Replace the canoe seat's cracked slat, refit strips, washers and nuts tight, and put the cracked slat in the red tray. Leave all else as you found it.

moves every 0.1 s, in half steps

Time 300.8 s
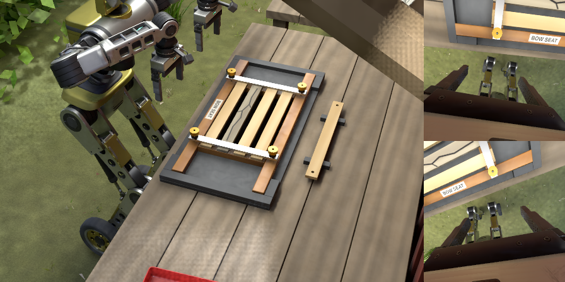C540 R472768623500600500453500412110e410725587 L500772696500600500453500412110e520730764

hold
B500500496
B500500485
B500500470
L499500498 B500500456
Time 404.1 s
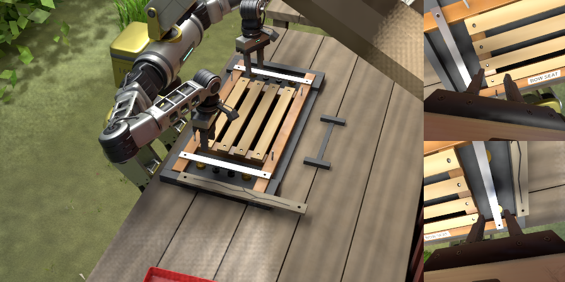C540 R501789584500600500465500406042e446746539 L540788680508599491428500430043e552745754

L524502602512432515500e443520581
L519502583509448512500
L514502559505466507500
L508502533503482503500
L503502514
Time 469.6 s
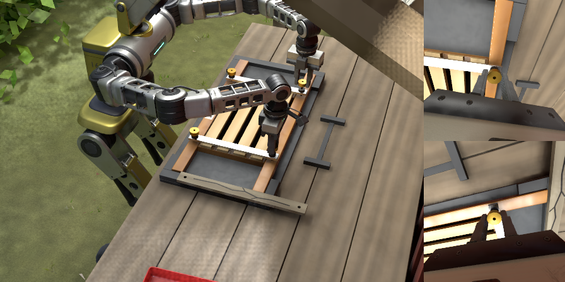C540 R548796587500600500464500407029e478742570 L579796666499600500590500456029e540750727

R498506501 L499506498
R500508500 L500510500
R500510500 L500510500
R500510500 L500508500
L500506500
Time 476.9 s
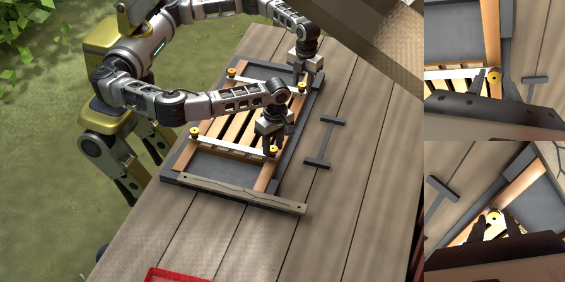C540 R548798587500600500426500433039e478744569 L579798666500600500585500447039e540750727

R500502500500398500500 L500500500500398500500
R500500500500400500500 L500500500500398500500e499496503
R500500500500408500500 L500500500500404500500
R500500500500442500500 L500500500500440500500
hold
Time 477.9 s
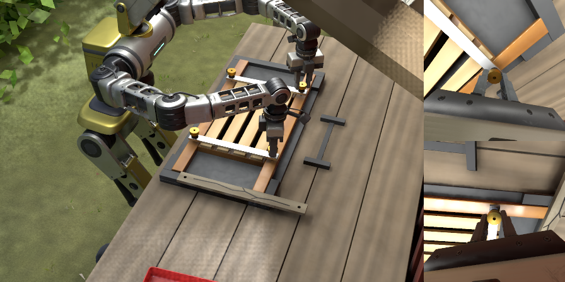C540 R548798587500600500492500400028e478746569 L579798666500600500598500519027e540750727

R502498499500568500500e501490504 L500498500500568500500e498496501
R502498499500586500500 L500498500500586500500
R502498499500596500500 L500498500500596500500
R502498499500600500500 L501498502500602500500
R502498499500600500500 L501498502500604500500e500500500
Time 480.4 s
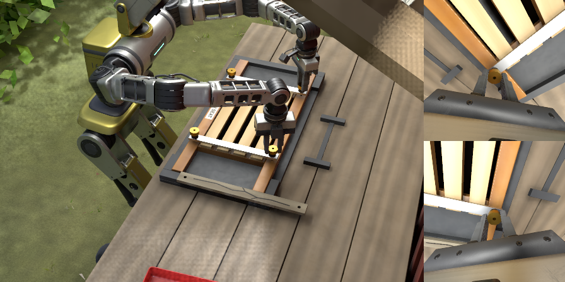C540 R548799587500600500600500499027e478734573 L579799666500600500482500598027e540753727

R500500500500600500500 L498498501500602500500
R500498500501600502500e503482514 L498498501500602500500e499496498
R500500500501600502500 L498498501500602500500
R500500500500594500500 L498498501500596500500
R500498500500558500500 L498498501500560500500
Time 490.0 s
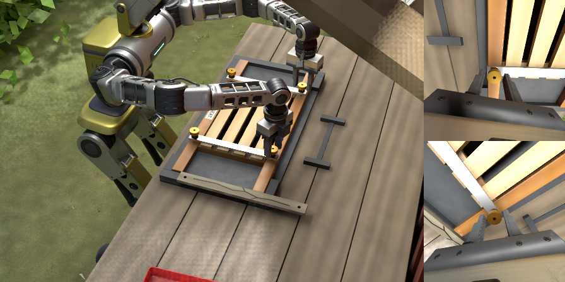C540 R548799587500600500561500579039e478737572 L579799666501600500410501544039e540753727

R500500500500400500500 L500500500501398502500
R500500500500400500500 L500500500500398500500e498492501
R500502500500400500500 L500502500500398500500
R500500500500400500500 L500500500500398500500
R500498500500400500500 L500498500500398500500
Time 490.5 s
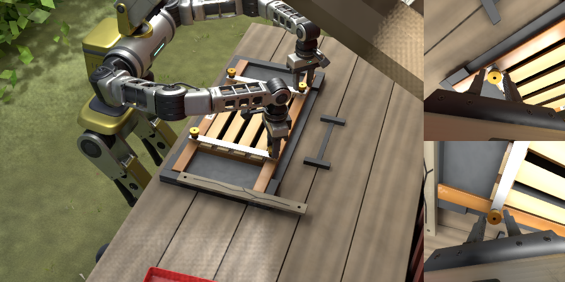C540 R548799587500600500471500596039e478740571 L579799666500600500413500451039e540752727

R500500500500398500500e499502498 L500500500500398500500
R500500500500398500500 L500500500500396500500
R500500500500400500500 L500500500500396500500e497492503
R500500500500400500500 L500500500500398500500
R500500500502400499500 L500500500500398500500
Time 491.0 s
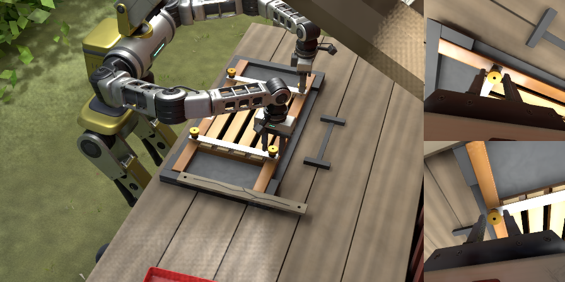C540 R548798587500600500405500530039e478742570 L579798666500600500493500400039e540751727

R500500500500400500500 L500500500500398500500
R500500500500400500500 L500500500500398500500
R500500500500398500500e503502501 L500500500500398500500e501494504
R500500500500398500500 L500500500500398500500
R500500500500400500500 L500500500500398500500
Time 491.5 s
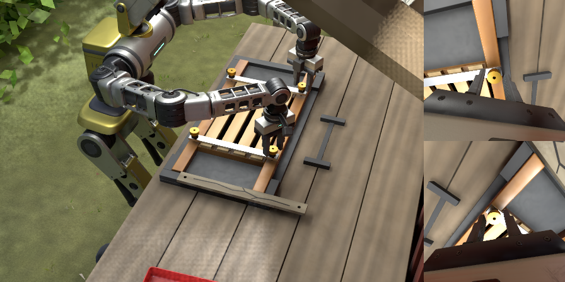C540 R548799587500600500421500439039e478744569 L579798666500600500579500438039e540751727

R500502500500400500500 L500502500500398500500e499496503
R500500500500400500500 L500500500500398500500
R500500500500400500500 L500498500499398498500
R500500500500406500500 L500500500500404500500
R500500500500442500500 L500500500500440500500
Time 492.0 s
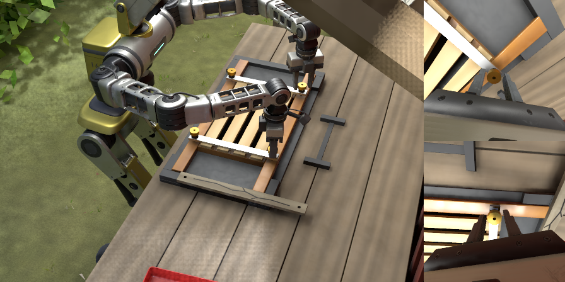C540 R548799587500600500498500400039e478746569 L579799666500600500597500524039e540750727

R500500500498480501500 L500500500500480500500
hold
hold
R500500500500512500461 L498502501500512500461
R500500500500526500500 L498502501500526500500e500494500
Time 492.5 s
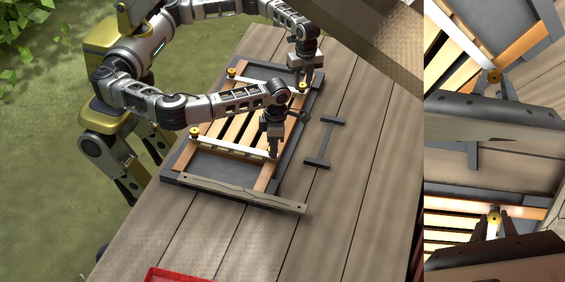C540 R548799587500600500495500400027e478746569 L579799666500600500598500522029e540751727

R500500500500546500500 L500502500500546500500
R500500500500566500500e499490503 L500502500500568500500
R500500500500584500500 L500502500500586500500
R500500500500596500500 L500502500500598500500
R500500500500600500500 L500502500500602500500e500500500
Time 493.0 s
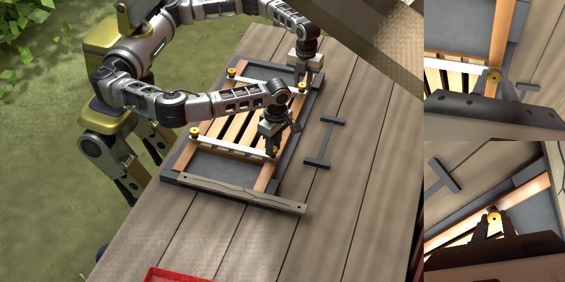C540 R548799587500600500429500429027e478745569 L579799666500600500586500449029e540751727

R500500500500600500500 L500502500500602500500
R500500500500602500500 L500502500500602500500
R500500500500602500500 L500502500500602500500
R500500500500600500500 L498502501500602500500e499498503
R500500500500600500500e499488503 L498502501500604500500
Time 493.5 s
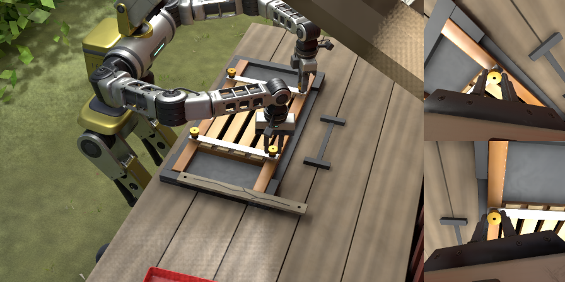C540 R548799587500600500401500517027e478743570 L579799666500600500507500400029e540751727

R500500500500600500500 L498502501500604500500
R500500500500602500500 L498502501500602500500
R500500500500602500500 L498502501500602500500
R500500500500600500500 L498502501500602500500
R500500500500600500500 L498502501500602500500
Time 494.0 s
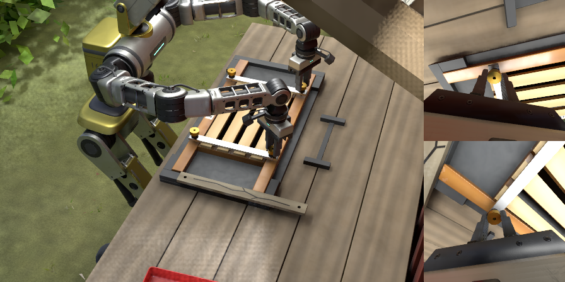C540 R548799587500600500458500591027e478741570 L579799666500600500421500438029e540752727

R500500500500602500500e500486506 L498502501500604500500e503498501
R500500500498602501500 L498502501500604500500
R500500500500600500500 L499502503500602500500
R500500500500600500500 L501502502500602500500
R500500500500600500500 L501502502500602500500e500496500
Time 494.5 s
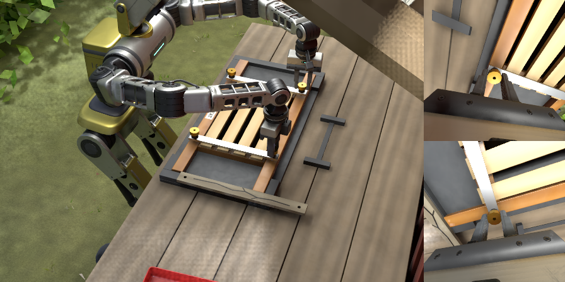C540 R548799587500600500550500587027e478738571 L579799666500600500405500531029e540753727

R500500500501600502500 L501502502500602500500
R500500500501602502500 L501502502500602500500
R500500500500602500500e500484506 L501502502500604500500
R500500500500600500500 L501502502500604500500
R500500500501600502500 L501502502500602500500
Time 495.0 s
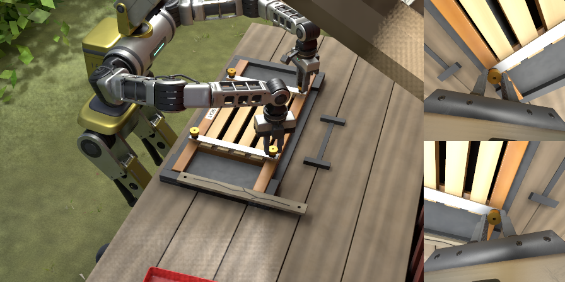C540 R548799587500600500600500509027e478735573 L578799666500600500473500596029e540753727

R500500500501602502500 L500502500500602500500
R500500500501602502500 L500502500500602500500e500496500
R500500500501600502500 L500502500500602500500
R500500500501600502500 L500502500500604500500
R500500500501594502500 L500502500500596500500
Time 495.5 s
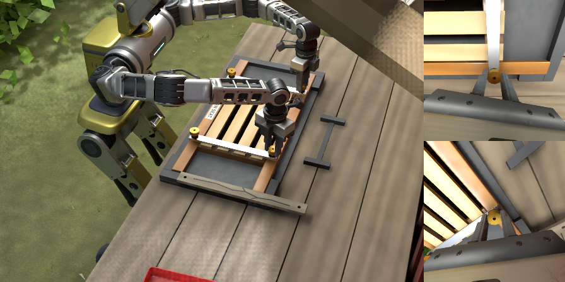C540 R548799587500600500565500424027e478732574 L579799666500600500564500577029e540753727

R500500500501558502500 L500502500500560500500
R500500500501520502500
hold
hold
R500500500500490500512 L500502500500490500510
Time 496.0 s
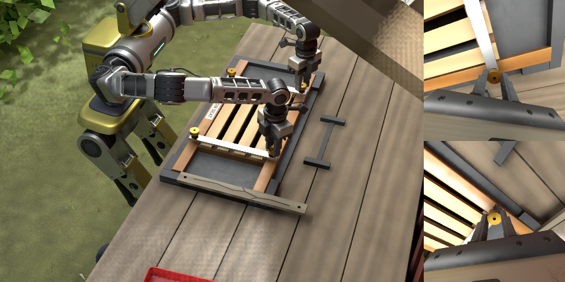C540 R548799587500600500552500414028e478731575 L579799666500600500576500565029e541754727

R500500500500476500500 L500502500500474500500
R500500500501454502500 L500502500500452500500e499494503
R500500500501432502500 L500502500500430500500
R500500500500416500500e499506496 L500500500500412500500
R500500500500406500500 L500498500500402500500
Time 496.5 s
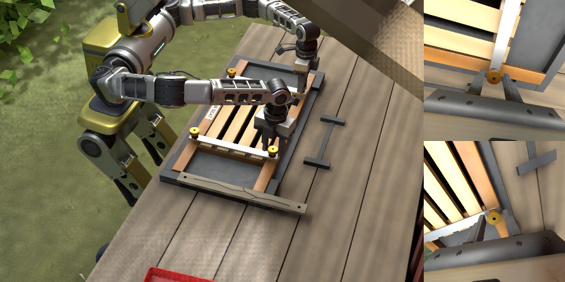C540 R548799587500600500591500458039e478733574 L578799667500600500525500597039e540753727

R500500500500400500500 L500498500500398500500
R500502500500398500500 L500500500500398500500e500494500
R500500500500400500500 L499500498500398500500
R500500500500400500500 L500500500500398500500
R500500500500400500500 L500502500500398500500
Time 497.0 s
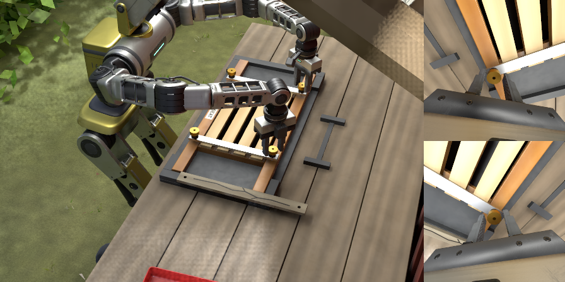C540 R548799587500600500587500550039e478736572 L578799667500600500434500575039e540753727

R500500500500400500500 L502500499500396500500e498492501
R500500500500398500500e501506497 L500500500500398500500
R500500500500398500500 L500498500500398500500
R500500500500400500500 L500500500500398500500
R500502500500400500500 L500500500500398500500
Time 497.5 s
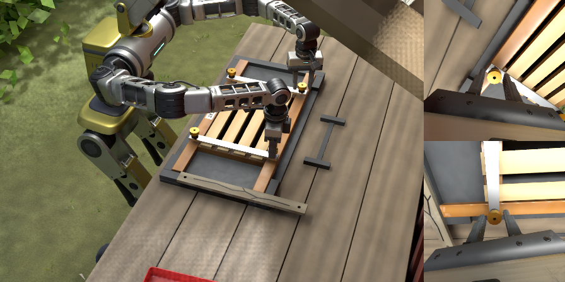C540 R548799587500600500508500600039e478739571 L579799667500600500401500487039e540752727

R500500500500400500500 L500500500500398500500
R500500500500400500500 L500500500501398502500
R500500500500400500500 L500500500501398502500e499498498
R500500500500400500500 L500500500500398500500
R500500500500398500500 L500500500500396500500
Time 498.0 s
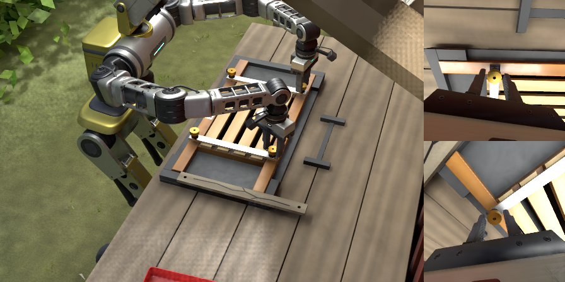C540 R548799587500600500423500564039e478742570 L579799666500600500455500411039e540752727

R500500500500398500500 L500502500500396500500e500496500
R500500500501400502500 L500500500500398500500
R500500500500400500500 L498498501500398500500
R500502500500400500500e500502500 L500500500500398500500e498494501
R500500500500400500500 L500500500500398500500
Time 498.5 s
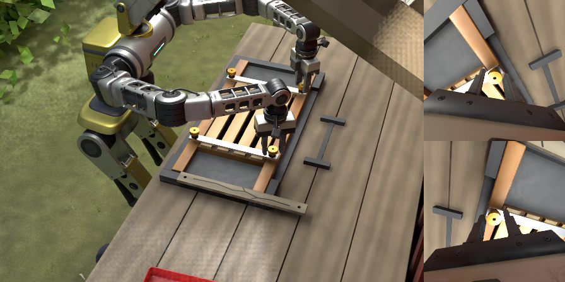C540 R548799587500600500404500474039e478744569 L579799666500600500549500413039e540751727

R501498502500400500500 L500498500500398500500
R500500500500398500500 L500500500500398500500
R500502500500398500500 L500502500500398500500e500494500
R500500500500400500500 L500502500500398500500
R500500500500400500500 L500500500500398500500
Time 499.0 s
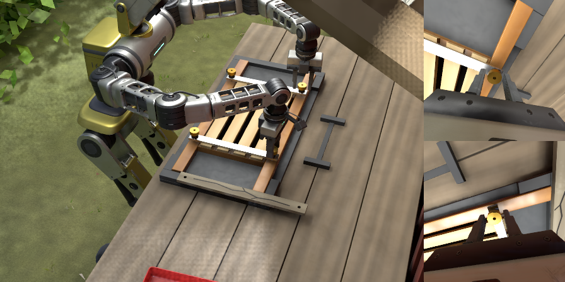C540 R548799587500600500467500406039e478745569 L579799666500600500600500492039e540750727

R500500500500406500500 L500500500500404500500
R499500498500442500500 L500500500500440500500
hold
R500500500
hold
R501500502500502500461 L500500500500502500461
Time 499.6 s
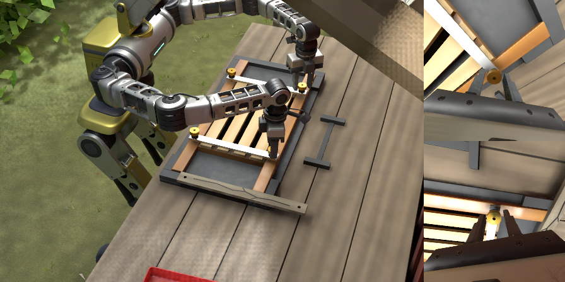C540 R548799587500600500501500400039e478747569 L579799666500600500596500528039e540751727

R501500502500510500500 L500500500500510500500
R501500502500524500500 L502500499500524500500
R501500502500548500500e501490504 L500500500500548500500e499494498
R501500502500570500500 L500500500500570500500
R501500502500588500500 L500500500500588500500
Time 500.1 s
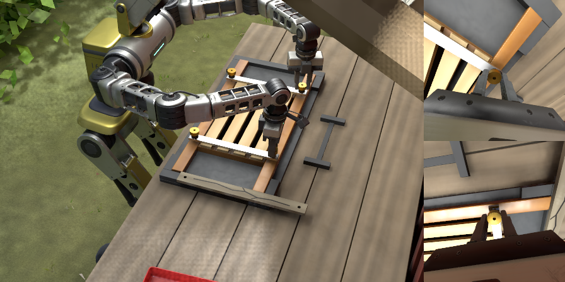C540 R548799587500600500467500406029e478745569 L579799666500600500600500493027e540750727

R500500500500600500500 L500500500500598500500
R500500500500604500500 L500500500500602500500
R501500502500604500500 L500500500500604500500e500498500
R501500502500604500500 L500500500500604500500
R501500502500604500500 L500500500500604500500
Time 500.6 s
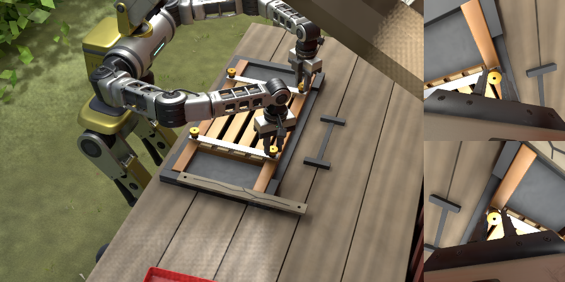C540 R548799587500600500403500474029e478744569 L579799666500600500552500414027e540751727

R501500502500604500500 L500500500500604500500
R501500502500606500500e500488506 L500500500500604500500e503498501
R501500502500606500500 L500500500500604500500
R499500498500604500500 L500500500500604500500
R499500498500604500500 L500500500500604500500
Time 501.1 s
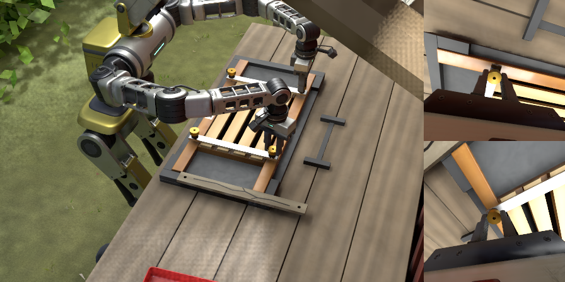C540 R548799587500600500426500567027e478742570 L579799666500600500457500410027e540752727

R499500498500606500500 L500500500500604500500e501498497
R500500500500606500500 L500500500500604500500
R498500501500606500500 L500500500500604500500
R498500501500606500500e500486504 L500500500500604500500
R498500501500606500500 L500500500500606500500
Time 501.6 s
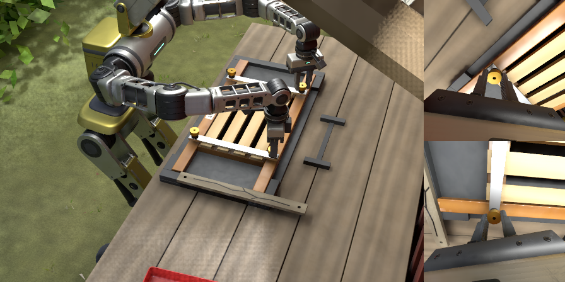C540 R549799587500600500516500599027e478739571 L579799666500600500401500484027e540753727

R498500501500606500500 L500500500500606500500e500500500
R499500503500606500500 L500500500500606500500
R499500503500606500500 L500500500500606500500
R499500503500600500500 L500500500500600500500e500500500
R499500503501564502500 L500500500500564500500
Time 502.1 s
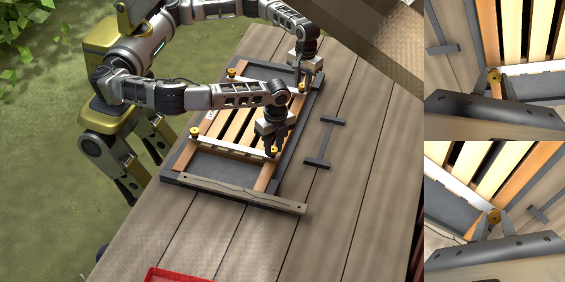C540 R548799587500600500590500543027e478736572 L579799666500600500430500572027e540753727

hold
L500500500500508500500
hold
hold
R500500504500504500516 L500500500500504500515
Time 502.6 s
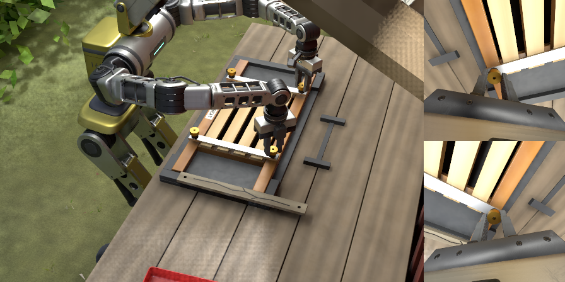C540 R548799587500600500594500535027e478736572 L579799666500600500437500578028e540753727

hold
hold
hold
R499498498 L500498500
R500488500 L500486500
